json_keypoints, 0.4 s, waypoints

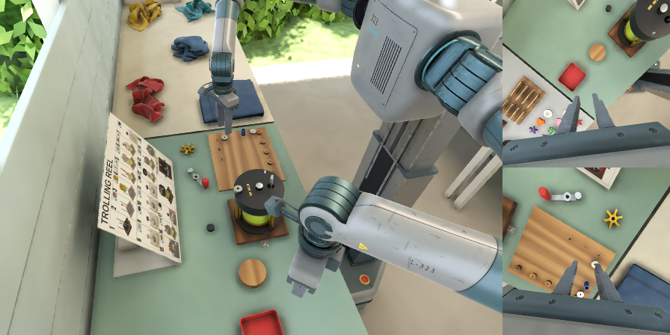R 492 -256 99, 0 0 -100, 37 -93 0, 42. L 452 430 265, 0 0 -100, -63 -77 0, 31. Base. Camera 626 639 874, -18 -65 -74, -97 23 3
{"right": {"points": [492.2, -256.7, 218.6, 480.9, -227.2, 98.7, 504.0, -285.2, 98.5]}, "left": {"points": [452.4, 430.2, 385.0, 436.1, 410.6, 265.1, 468.3, 449.8, 265.0]}, "base": [0.0, 0.0, 0.000]}

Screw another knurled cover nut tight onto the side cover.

{"right": {"points": [489.6, -292.1, 170.8, 472.9, -266.0, 50.7, 506.8, -318.4, 50.9]}, "left": {"points": [452.7, 429.9, 385.1, 436.4, 410.5, 265.1, 468.6, 449.8, 265.1]}}
